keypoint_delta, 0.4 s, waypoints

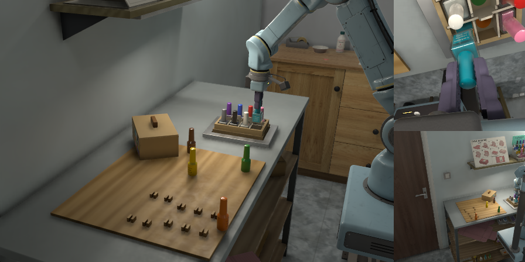R 209 505 1351, 0 100 0, 43 0 90, 16. Base. Camera 634, 1 41 91, 100 -2 0

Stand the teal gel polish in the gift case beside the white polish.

R500534500507499514493499486 B500500500
